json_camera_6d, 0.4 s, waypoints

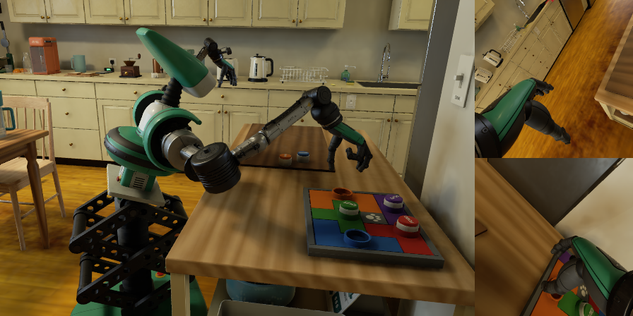R 307 23 1017, -1 95 31, 100 1 2, 64, tips 15 7 124, 24 86 126, 6 86 125, -10 40 66, -22 39 59. L -52 -378 1848, -2 95 32, -66 23 -72, 96, tips 15 12 123, 21 -106 124, 4 -106 125, -12 -107 122, -28 -104 102. Base. Camera 1284, 2 -95 -32
{"right": {"position": [0.307, 0.023, 1.017], "rotation": [-0.018, -0.306, 0.952, 1.000, 0.007, 0.021], "gripper": 0.064, "thumb": [0.015, 0.007, 0.124], "index": [0.024, 0.086, 0.126], "middle": [0.006, 0.086, 0.125], "ring": [-0.010, 0.040, 0.066], "little": [-0.022, 0.039, 0.059]}, "left": {"position": [-0.052, -0.378, 1.848], "rotation": [0.753, 0.224, -0.618, -0.657, 0.225, -0.719], "gripper": 0.096, "thumb": [0.015, 0.012, 0.123], "index": [0.021, -0.106, 0.124], "middle": [0.004, -0.106, 0.125], "ring": [-0.012, -0.107, 0.122], "little": [-0.028, -0.104, 0.102]}, "base": [0.000, 0.000, 0.000]}

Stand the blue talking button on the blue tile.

{"right": {"position": [0.264, -0.030, 1.169], "rotation": [-0.130, -0.311, 0.942, 0.991, -0.023, 0.129], "gripper": 0.064, "thumb": [0.015, 0.007, 0.124], "index": [0.024, 0.085, 0.126], "middle": [0.006, 0.085, 0.125], "ring": [-0.010, 0.040, 0.066], "little": [-0.022, 0.039, 0.059]}, "left": {"position": [-0.052, -0.378, 1.848], "rotation": [0.753, 0.224, -0.619, -0.657, 0.225, -0.719], "gripper": 0.096, "thumb": [0.015, 0.012, 0.123], "index": [0.021, -0.106, 0.124], "middle": [0.004, -0.106, 0.125], "ring": [-0.012, -0.107, 0.122], "little": [-0.028, -0.104, 0.102]}, "base": [0.000, 0.000, 0.000]}
